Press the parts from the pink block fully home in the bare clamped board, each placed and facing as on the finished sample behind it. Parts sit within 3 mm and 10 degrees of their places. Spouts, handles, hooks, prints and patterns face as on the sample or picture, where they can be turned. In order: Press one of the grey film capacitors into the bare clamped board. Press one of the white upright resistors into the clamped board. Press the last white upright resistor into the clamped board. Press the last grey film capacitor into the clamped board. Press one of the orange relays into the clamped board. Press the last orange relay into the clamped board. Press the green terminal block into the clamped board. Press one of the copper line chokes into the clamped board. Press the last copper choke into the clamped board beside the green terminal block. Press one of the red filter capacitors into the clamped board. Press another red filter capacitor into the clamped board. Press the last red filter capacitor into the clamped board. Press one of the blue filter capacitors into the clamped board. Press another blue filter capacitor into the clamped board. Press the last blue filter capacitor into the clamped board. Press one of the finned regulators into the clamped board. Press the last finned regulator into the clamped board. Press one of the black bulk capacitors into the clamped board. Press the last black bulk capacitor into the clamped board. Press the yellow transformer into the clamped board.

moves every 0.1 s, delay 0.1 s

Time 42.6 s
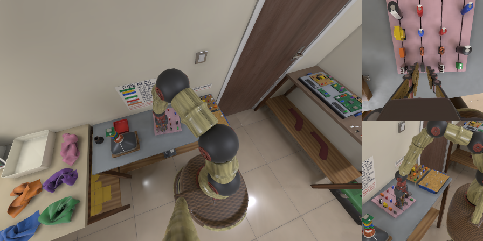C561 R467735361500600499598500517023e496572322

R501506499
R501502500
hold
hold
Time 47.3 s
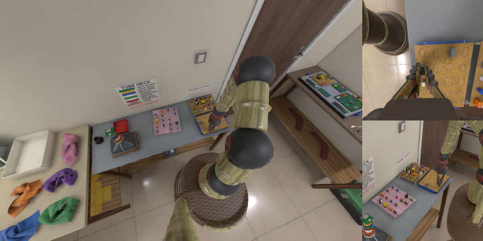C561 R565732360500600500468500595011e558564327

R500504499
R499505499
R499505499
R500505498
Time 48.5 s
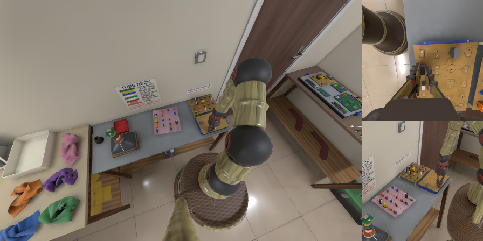C561 R566736362500600500468500595011e559567331

R499502497
R499500498
R499498498
R499497499
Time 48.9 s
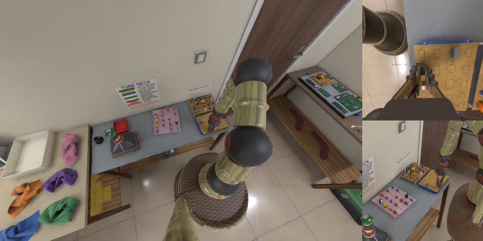C561 R565736360500600500468500595011e559567329

hold
hold
R499498499500500501510
hold
hold
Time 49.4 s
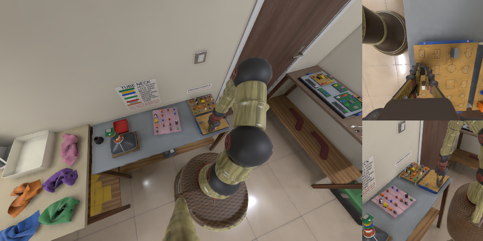C561 R565736360500600500468500595011e559567329

hold
R500499499500500500500
hold
hold
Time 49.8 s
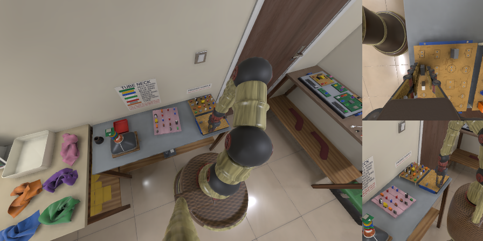C561 R565736360499600500468500595021e559567329

R500498500
hold
hold
hold
R500492499
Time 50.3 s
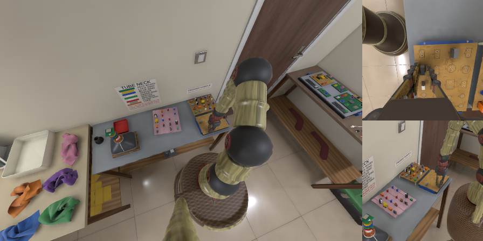C561 R565736360499600500468500595021e559567329

R499484499500499500500
R495474499500496500500
R488469499500493500500
R473476501500488500500
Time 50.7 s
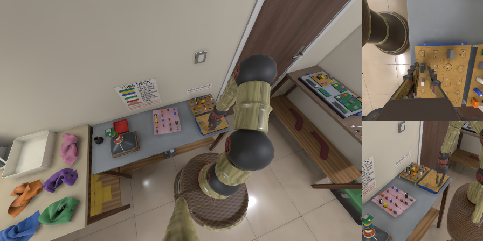C561 R564728360499600500464500593021e558562325

R459488502500484500500
R449497504499482500500
R444499505500481500500
R442499504500481501500
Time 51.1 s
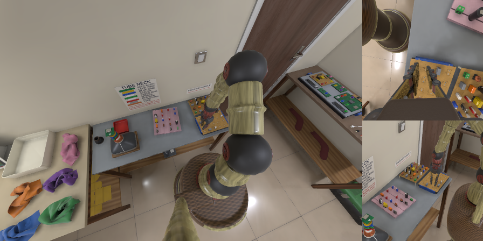C561 R546724362500600500444501583021e547558322

R443499503500482501500
R443499503500482501500
R443499503500482501500
R443499504500482502500
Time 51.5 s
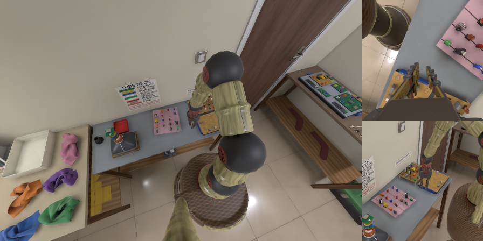C561 R522724364501600500424501564021e532558323

R443499505500482502500
R443499505500482501500
R444499504500481501500
R444499504500481501500
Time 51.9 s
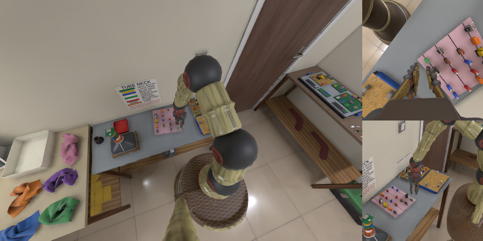C561 R498724367501600500409501542021e519561322

R444499504500482502500
R444500503499482502500
R444499504500482501500
R444499505500482501500
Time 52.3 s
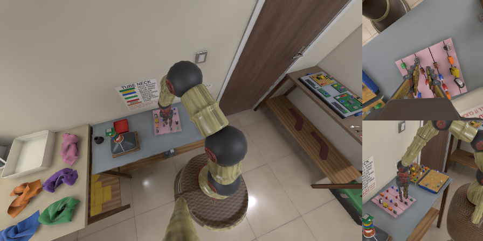C561 R474724369501600499401501516021e506565322

R446500504500482501500
R455504503500482501500
R467508502500484502500
R483511501500490502500
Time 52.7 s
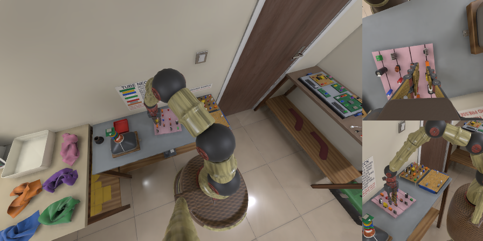C561 R453725371501600499401501489021e494571321

R495511500500496501500
R501507499
hold
hold
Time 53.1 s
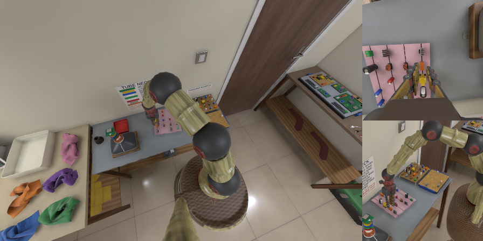C561 R450730371500600499402500483021e490576323

hold
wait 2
R502498500
hold
R502498500
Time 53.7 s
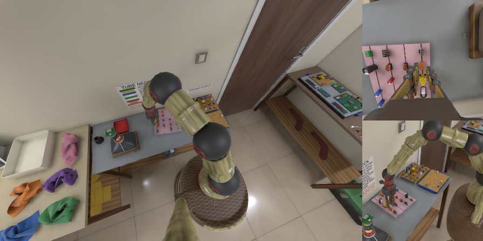C561 R450730371500600499401500483021e491576323

hold
hold
hold
R501502499
R501507499
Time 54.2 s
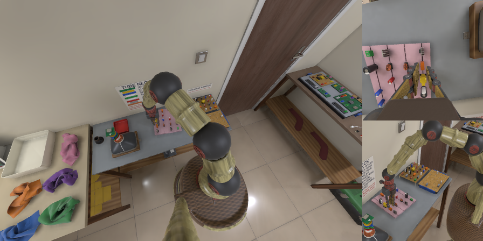C561 R450730371500600499401500483021e491576323

R502513499
R501515499
R501514499
R501510500501499501479
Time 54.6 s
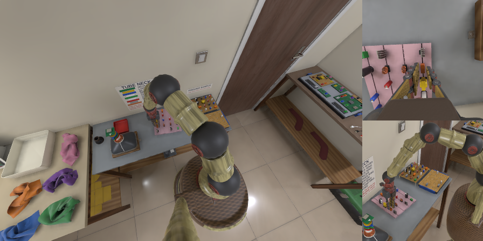C561 R450736371500600499401500483021e489579325

R501506499
R501502499500500500500
hold
hold
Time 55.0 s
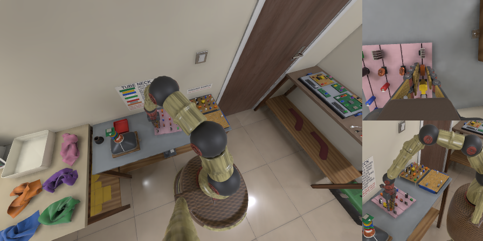C561 R450739371500600499402500482020e488582326

hold
hold
hold
hold
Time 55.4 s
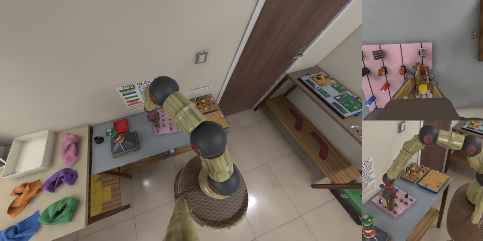C561 R450739371500600499402500482012e488582326

R501492499
R501484499
R502470500500501500500
R504460500500502500500
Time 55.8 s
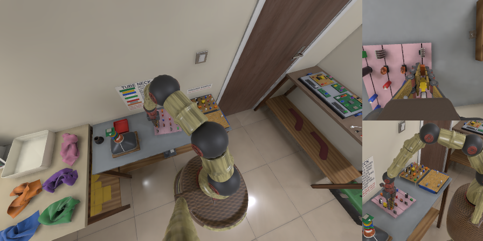C561 R451735371500600499402500482012e489580325

R514463500500508500500
R527475499500514500500
R541488500499517500500
R551495501499518500500
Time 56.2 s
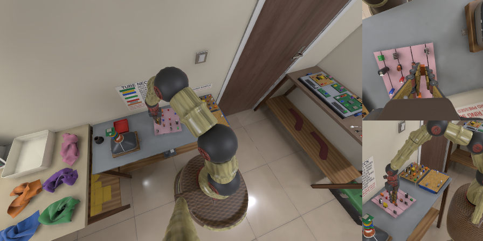C561 R458722371499600500400499497012e496569321

R557498500500518500500
R558498499500518499500
R558498499500518499500
R557499500500518499500
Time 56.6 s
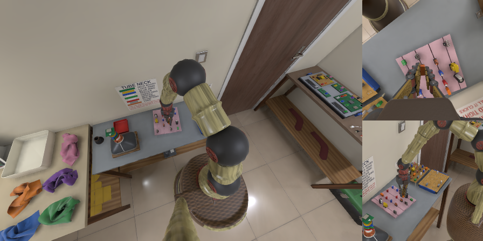C561 R481722371499600499403499524012e508564322

R557499500500518499500
R558499500500519499500
R558499500500519499500
R558498500500518499500
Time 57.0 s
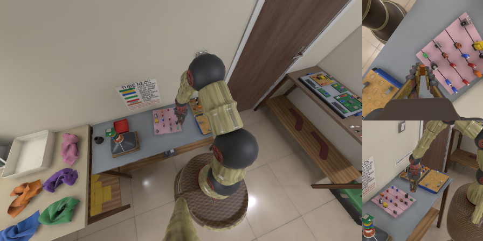C561 R506722371498600499413499550012e521561323

R558498500500518499500
R558499501500518499500
R558499500500518498500
R558499500500518498500
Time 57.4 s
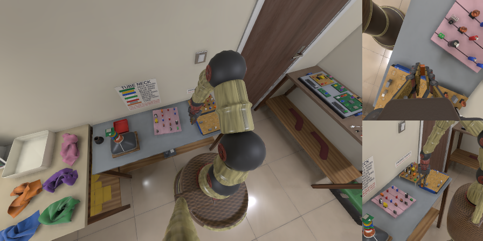C561 R530722371498600499430499571012e535559324

R557499500500519499500
R557499501500519499500
R552500501500518499500
R544504500500517499500
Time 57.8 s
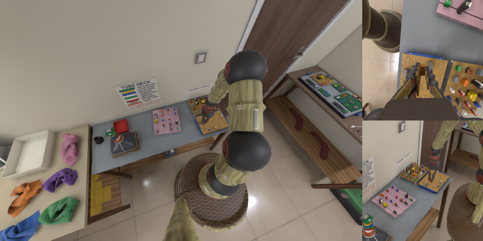C561 R554722371498600500452499588012e549559325

R528514500500513498500
R513523500500508498500
R504523500500504499500
R500515500
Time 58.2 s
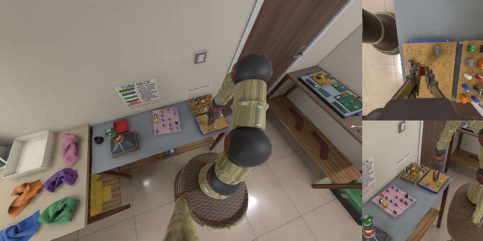C561 R564729372499600499468501595012e556563328

R499506499
hold
hold
hold
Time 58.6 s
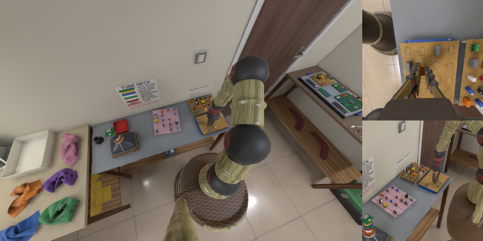C561 R564732371499600500468500595012e557567331

hold
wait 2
R499499499
hold
R499498499
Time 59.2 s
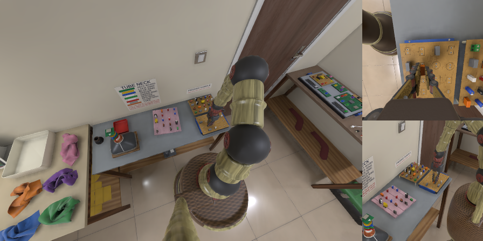C561 R564732372499600499468500595012e557567331

hold
hold
R500501499
R500503499
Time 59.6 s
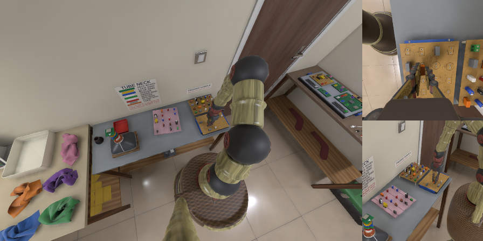C561 R564732372499600500468500595012e557567331

R499505499
R499505499
R500505498
R500506498501500500500
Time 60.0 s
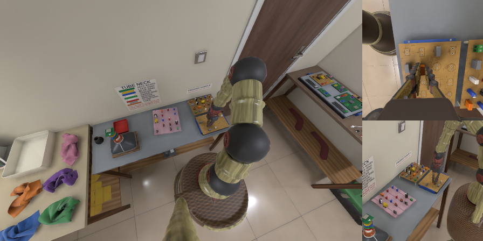C561 R563735372499600499468500595012e557569332

R500509497
R499512496
R499515496
R499514496
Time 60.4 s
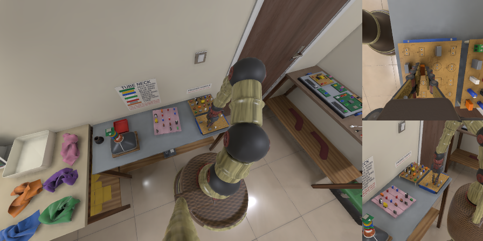C561 R564736373500600501468499595012e557570334

hold
R499512495
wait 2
R499507496
R499502498
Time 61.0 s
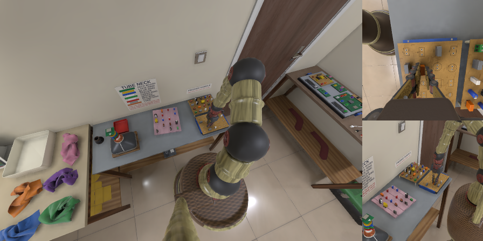C561 R564736373499600500468499595012e557570335

R499500498
R499497499
hold
hold
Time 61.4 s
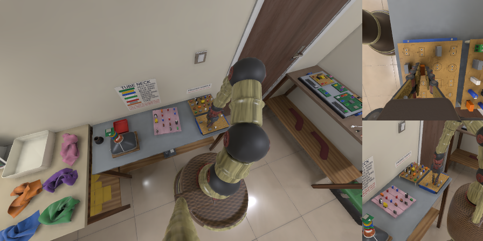C561 R564736372499600500468500595012e557570333

R500498499500500500510
hold
hold
hold
R499499499
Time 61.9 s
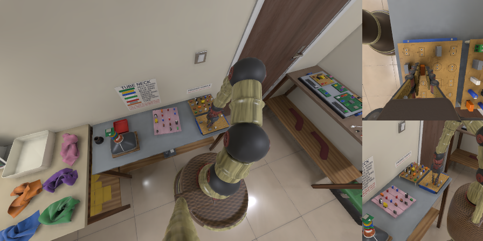C561 R564736371499600500468500595018e557569333

hold
hold
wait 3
R500492499
R499485499
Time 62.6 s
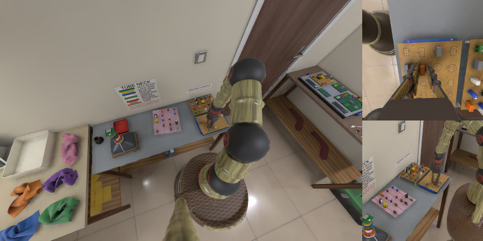C561 R564736371499600500468500595022e557570333

R496474501500501500500
R490468502500503500500
R477475508500508500500
R463488512500513500500
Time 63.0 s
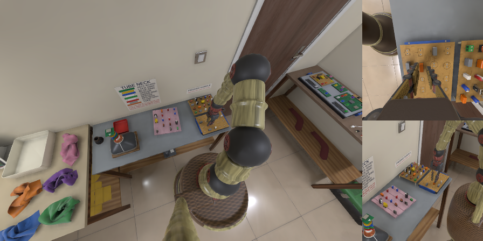C561 R562727372499600500470500595022e555563327

R453496517499519500500
R449498518500523500500
R447499518500525501500
R447498518500526501500
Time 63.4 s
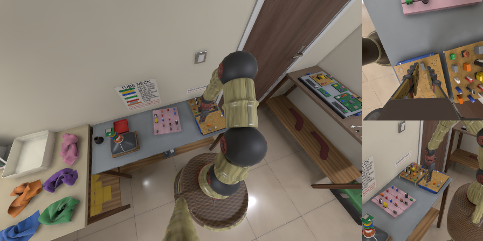C561 R544724379500600500496500600022e544562329

R448498518500526501500
R448499518501526501500
R448499518501526501500
R448498519500526501500
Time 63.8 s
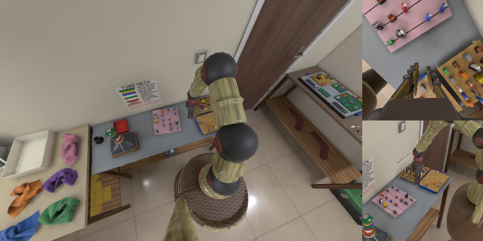C561 R521724387501600500534500594022e531565332

R448498519500526501500
R448499519501526501500
R449499518501525501500
R449498519500525501500
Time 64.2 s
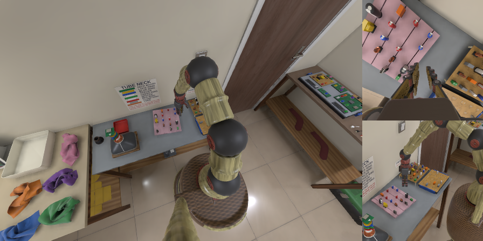C561 R499724396501600500567499574022e519571335

R449498518500526502500
R449498519501526501500
R450498518501524501500
R452499517500522501500
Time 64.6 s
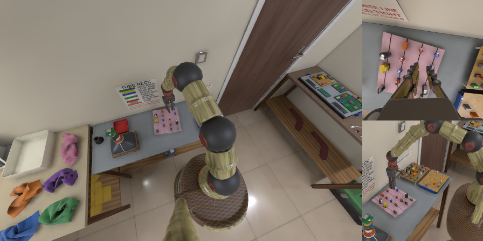C561 R477724404501600500590499544022e507578338

R460504514500517501500
R471509510501511501500
R485512505501505501500
R496510502501502501500
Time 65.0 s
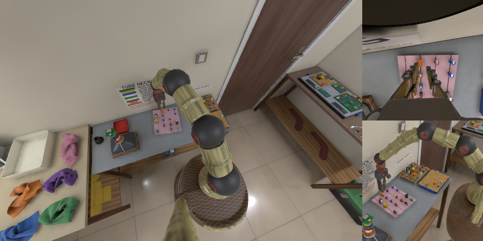C561 R459726410501600499598499519022e498588340

R502506499
hold
R501498499
hold
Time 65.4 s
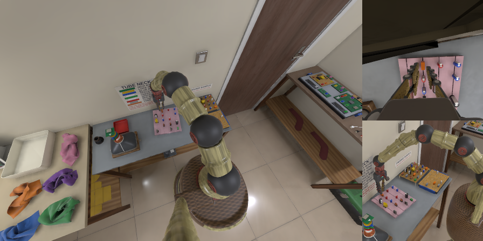C561 R458730411501600500598499517022e497591341

hold
hold
R502498499
R503498499
hold
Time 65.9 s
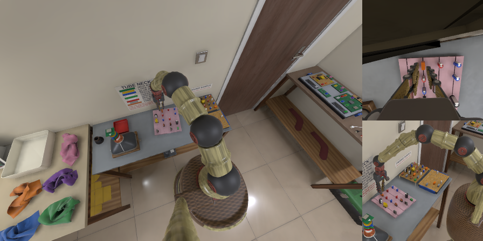C561 R458730411501600500598499518022e497591341

hold
hold
R501502499
R501507499
R501512499
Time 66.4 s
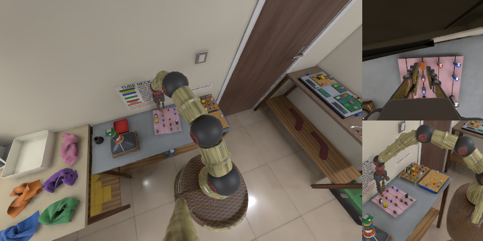C561 R458730411500600500598499518022e497591342

R501514500
R501513500
R501510499500500501478
R502507498
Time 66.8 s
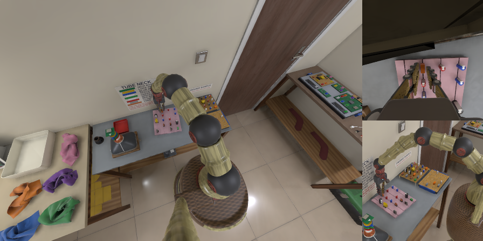C561 R458736411501600500598499518022e496595343

R502503499
hold
hold
hold
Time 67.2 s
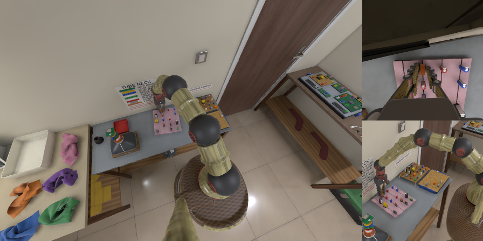C561 R458739411500600500598500518021e496597344

hold
hold
hold
hold
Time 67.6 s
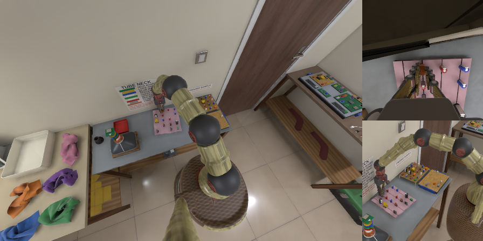C561 R458739411500600500598500518012e496597344

R501492499
R501484499
R501469499
R504460498500501500500
